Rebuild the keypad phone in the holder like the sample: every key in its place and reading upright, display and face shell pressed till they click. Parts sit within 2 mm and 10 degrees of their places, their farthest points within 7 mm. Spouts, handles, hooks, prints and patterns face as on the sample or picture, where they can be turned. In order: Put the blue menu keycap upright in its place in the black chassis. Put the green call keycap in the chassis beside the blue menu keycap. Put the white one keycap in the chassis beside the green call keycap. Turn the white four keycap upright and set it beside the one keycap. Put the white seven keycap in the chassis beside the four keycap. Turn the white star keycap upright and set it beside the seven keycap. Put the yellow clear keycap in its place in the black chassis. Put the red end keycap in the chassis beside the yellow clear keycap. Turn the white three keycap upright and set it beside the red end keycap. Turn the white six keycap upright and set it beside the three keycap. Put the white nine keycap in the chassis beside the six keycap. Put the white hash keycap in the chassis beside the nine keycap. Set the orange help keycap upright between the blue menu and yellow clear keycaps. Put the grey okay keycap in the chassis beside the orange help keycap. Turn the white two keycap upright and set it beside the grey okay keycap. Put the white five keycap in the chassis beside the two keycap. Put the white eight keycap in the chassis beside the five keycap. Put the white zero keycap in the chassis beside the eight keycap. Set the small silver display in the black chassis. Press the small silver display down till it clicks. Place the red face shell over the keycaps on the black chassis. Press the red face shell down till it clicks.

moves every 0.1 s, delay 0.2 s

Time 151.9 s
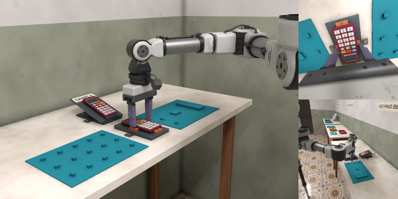C517 R490586484500600500436500424065e578526508

R507460494500500500540e504476498
R510449492500500500540e505474497
R510444491500500500532e507473497
R509453492e504476496
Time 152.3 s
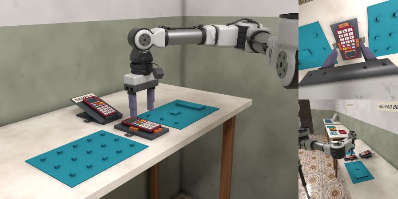C517 R492576483500600500436500424078e580521508

R506468495
R503483497
R501493499
hold
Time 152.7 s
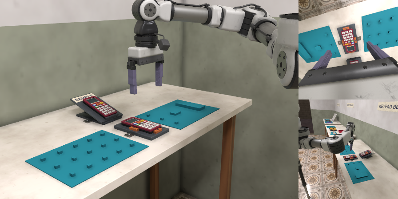C517 R495556479499600500436500423110e582510506

hold
hold
hold
hold
